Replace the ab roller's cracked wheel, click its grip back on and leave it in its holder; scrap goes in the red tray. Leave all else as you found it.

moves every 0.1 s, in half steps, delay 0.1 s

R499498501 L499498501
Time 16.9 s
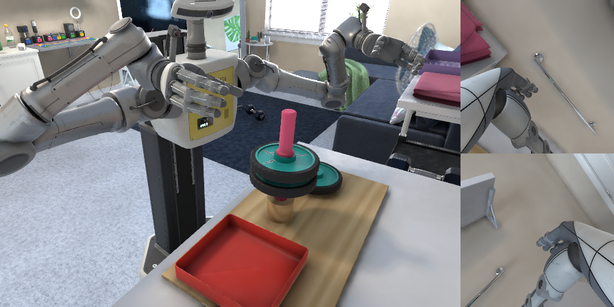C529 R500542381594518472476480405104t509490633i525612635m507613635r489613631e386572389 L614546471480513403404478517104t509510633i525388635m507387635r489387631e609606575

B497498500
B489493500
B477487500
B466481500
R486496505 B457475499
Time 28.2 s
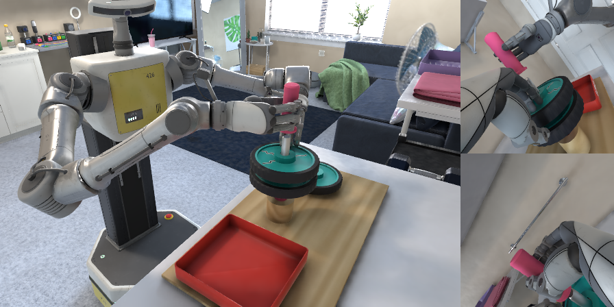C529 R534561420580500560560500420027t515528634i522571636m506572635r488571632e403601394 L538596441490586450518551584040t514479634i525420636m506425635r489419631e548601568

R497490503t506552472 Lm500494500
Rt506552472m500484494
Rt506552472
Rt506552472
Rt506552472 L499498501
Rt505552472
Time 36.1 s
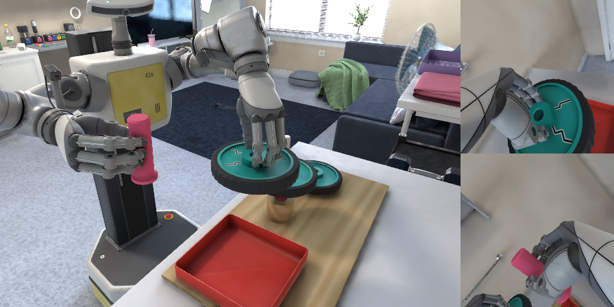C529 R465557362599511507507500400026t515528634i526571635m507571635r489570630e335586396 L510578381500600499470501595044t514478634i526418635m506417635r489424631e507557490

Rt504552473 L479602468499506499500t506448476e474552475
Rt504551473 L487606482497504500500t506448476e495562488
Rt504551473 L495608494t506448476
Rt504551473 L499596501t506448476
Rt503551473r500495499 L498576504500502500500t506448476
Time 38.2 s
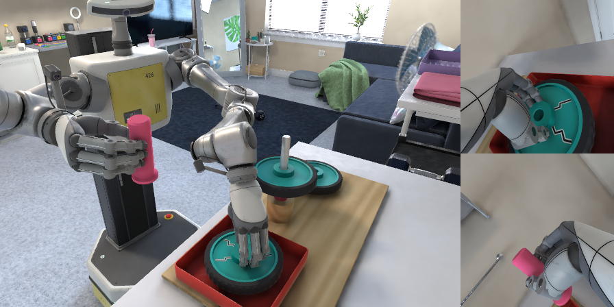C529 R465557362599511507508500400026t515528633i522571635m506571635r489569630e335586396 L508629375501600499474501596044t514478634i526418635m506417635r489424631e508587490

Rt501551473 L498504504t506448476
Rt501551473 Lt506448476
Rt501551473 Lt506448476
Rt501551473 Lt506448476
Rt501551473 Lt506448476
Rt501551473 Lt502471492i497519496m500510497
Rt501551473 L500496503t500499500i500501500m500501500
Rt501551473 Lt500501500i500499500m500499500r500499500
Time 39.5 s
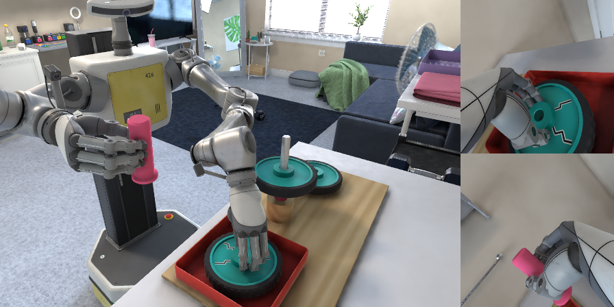C529 R465557362599511507508500400026t515528633i522571635m506571635r489569630e335586396 L508630376501600499474501596050t513481634i526415636m506414636r489422631e508587490

Rt500551473i498469486 L502444509496500498500t498511500i499489500m500490500r500487500
Rt500551473i496470487 L506424516490500498500t498510501i499490500m500490500r500487500
Rt500551473 L513406526485500498500t499507501i499493500m500492500r500491500
Rt500551473 L518398538480500496500i500498500m500496500
Rt500551473i498469486 L519396545476498495500t500501500m501500500
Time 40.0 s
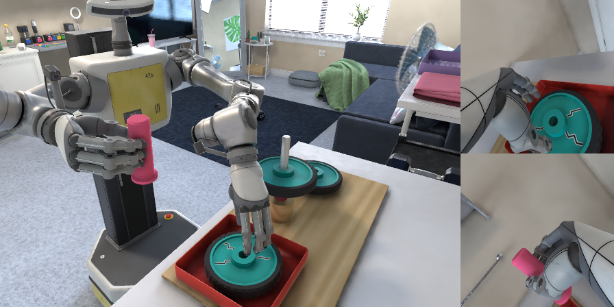C529 R465557362599510507508500400026t515528633i523571635m506571635r489570630e335586396 L509612379503600491474510596078t511495634i525401636m506400636r489404632e517581496

Rt500551473r500494499 L522396551475498493500i500502500m500502500e558480552
Rt500551473i497469487 L524402556476498495500m500503500
Rt500552473i495471488r500493498 L529412565479496495500m500503500
Rt500552473 L533422575480492496500
Rt500552473i492474489 L535432587485488495500
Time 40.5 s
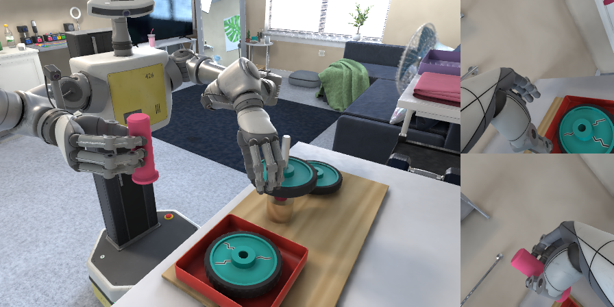C529 R465557362599510507508500400026t515528634i530569635m507571635r489571631e335586396 L515589390509595471473530591076t511495634i525403636m506402636r489403632e530578508

Rt500552473i488479491 L538438593487486495500
Rt500552473i490476490 L539442597487484495500e543490569
Rt500552473i493472488m500484493 L541444595487484495500e539490570
Rt500551473 L541446595489484497500e536486570
Rt500551473i496470487 L545460591493484498500
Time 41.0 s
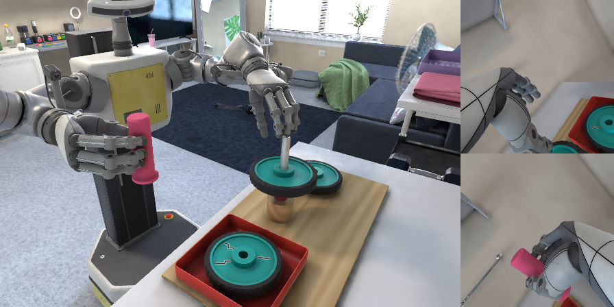C529 R465557362599511508508500400026t515528633i525570635m506571635r489571631e335586396 L525573413518590460464544582076t511495634i525403636m507403636r489403632e541577527

Rt500551473i501467485 L549480587497482500500
Rt500551473i501468486 L557506581503480503500
Rt500551473i498469486 L564532574508478506500
Rt500552473i496471487m498485493 L570550569511476506500
Rt500551473i498470487 L573560566512476508500
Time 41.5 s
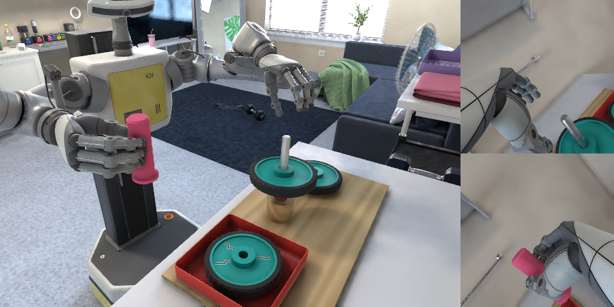C529 R465557362599511507508500400026t515528633i522571635m507570635r489570631e335586396 L540572436524590463448544573076t511495634i525403636m507403636r489403632e549579547

Rt500551473i500468486 L572566564515476511500e510520553
Rt500551473 L568568563515478511500e509516554
Rt500551473i499469486 L562572560516480512500
Rt500552473i498470487 L557578554518486514500
Rt499552473 L550586546519492518500
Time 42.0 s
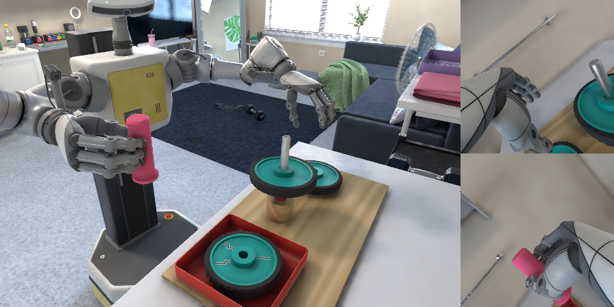C529 R465557362599511507508499400026t515528633i525570635m506570635r489570631e335586396 L555588451522595477433531567076t511495634i525403636m507403636r489403632e550583559

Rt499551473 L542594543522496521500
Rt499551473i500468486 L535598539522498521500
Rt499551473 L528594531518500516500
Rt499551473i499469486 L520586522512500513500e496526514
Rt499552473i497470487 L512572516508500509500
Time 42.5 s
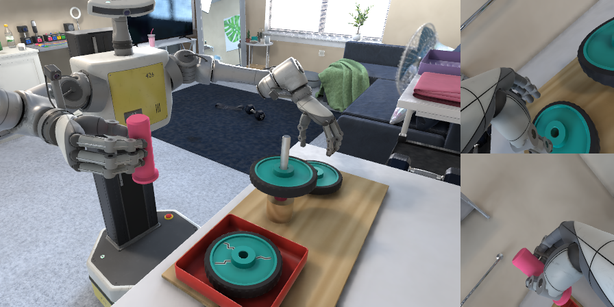C529 R465557362599511507508500400026t515528633i524570635m506570635r489570631e335586396 L565612462505600495427507568076t511495634i525403636m507403636r489403632e550591567

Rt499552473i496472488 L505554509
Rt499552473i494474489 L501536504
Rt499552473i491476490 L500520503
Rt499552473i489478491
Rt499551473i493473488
